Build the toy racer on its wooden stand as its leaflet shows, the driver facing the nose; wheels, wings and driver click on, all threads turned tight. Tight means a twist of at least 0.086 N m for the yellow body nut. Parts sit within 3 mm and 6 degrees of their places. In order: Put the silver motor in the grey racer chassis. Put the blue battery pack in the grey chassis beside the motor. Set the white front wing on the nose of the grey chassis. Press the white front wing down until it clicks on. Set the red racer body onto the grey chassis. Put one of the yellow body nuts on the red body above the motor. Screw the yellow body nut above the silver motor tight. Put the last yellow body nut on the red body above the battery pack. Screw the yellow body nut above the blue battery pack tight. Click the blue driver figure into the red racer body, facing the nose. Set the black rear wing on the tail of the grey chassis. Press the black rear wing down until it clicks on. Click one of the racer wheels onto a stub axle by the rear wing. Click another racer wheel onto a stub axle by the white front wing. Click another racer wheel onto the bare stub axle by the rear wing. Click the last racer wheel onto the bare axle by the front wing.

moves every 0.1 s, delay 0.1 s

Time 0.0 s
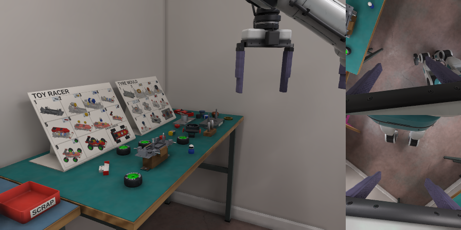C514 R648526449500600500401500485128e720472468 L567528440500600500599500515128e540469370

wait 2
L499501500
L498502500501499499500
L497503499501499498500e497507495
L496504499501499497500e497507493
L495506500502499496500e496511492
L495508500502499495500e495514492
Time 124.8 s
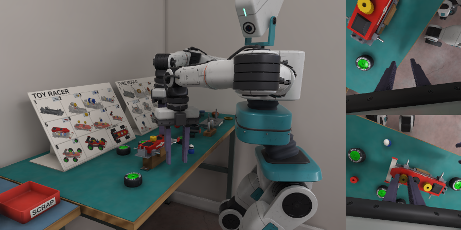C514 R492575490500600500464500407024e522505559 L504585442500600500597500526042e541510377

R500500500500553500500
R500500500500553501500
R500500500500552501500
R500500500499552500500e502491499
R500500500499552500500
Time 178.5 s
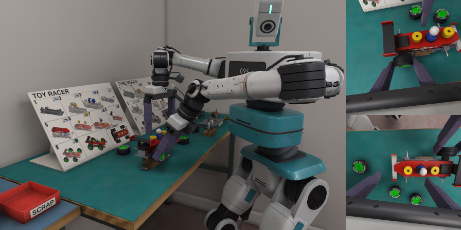C514 R489574496500600500440500420128e491503571 L491586457453585524546501589056e565514381

R501500499 L501500500
R500501500
R500500500500500500460 L501500500501500500517
R500500501500500500460
R500500500500500500460
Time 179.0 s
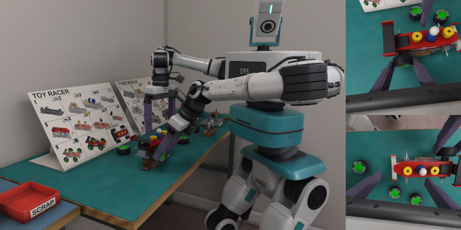C514 R489574495500600500441500420127e491503570 L491586457453585524546500589056e566515380

R500500500500500500460
R500500500500500500478
hold
hold
hold
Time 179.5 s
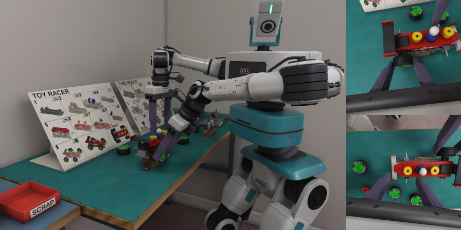C514 R489574495500600500441500420074e491503570 L491586457453585524546500589056e566515380

hold
hold
R500498500 L501497499
R500486500 L507486496e507489496
R499473500499502500500 L513475492
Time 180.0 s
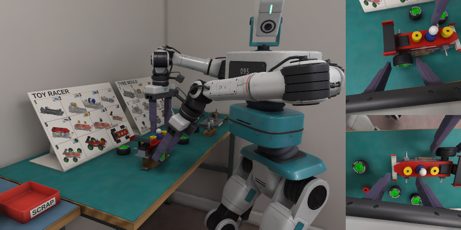C514 R489573495500600500441500420074e491503570 L492584456453585525546500589073e567515380

R494475500496510502500 L516470486499499497500
R486485500493519504500 L518473479498497494500
R482498500490525505500e506500519 L522489469497494490500
R480508500489527506500e506503521 L526506460496492487500
R479513501489528507500e506506521 L528513455495491486500
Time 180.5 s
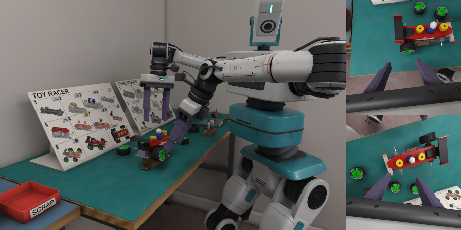C514 R483565495492599489419487442074e494500576 L502573444461590519540498592073e576507375

R479514501488529506500 L528514454495491486500
R479513502487528505500 L528513455496491486500
R479513502486528505500 L529513455495491486500e518499493
R479513501485528504500 L529513456495491486500e517498494
R478513501484527503500 L528512457495491487500e515501495
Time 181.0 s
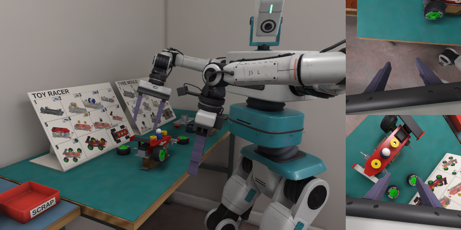C514 R471572496472593475405470498074e496505587 L518581419483598506523498597073e588507370

R478513502483526502500 L525511461496492488500e512503496
R479512502481525501500 L520509469496493490500e509501497
R480512502480525501500 L512505483498496494500
R480512502480525501500 L504501495499499498500
R479511502479524501500 L500500499
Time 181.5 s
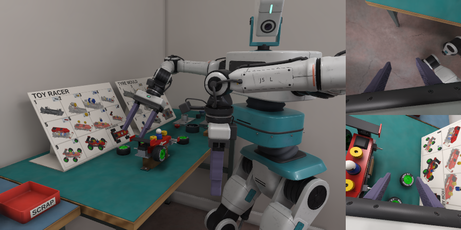C514 R459580497454581463418477553074e500514595 L529585403500600501512499599073e594508368

R479510502479523501500
R482509502482520500500
R485507502486517500500
R491505502492510501500
R497501500497503501500
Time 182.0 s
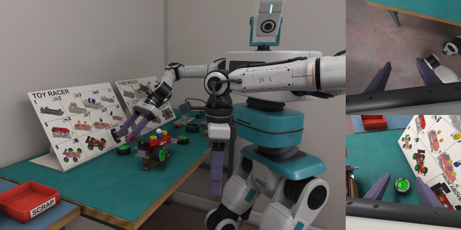C514 R449585498439568459444499583074e502523598 L529585403500600500512500599073e594508368

hold
hold
R499510500
R498519499e497504495
R499521499
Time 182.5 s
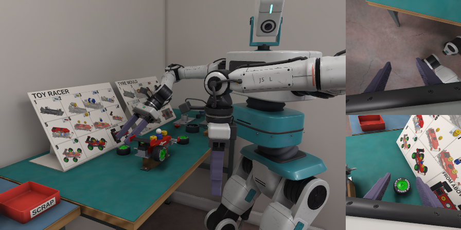C514 R449588498438567459445500583074e502525598 L529585403500600500512500599073e594508368

R499518500
R500516500
R501511500
R500505500
hold
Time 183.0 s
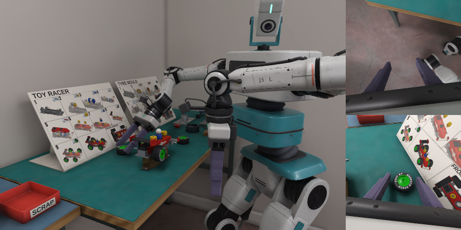C514 R449596498438567459445500583074e501528596 L529585403500600500512500599073e594507368

R500500500
hold
R500500500500500500460
R500500500500500500460
R500500500500500500460
hold
R500500500500500500460
R500500500500500500490
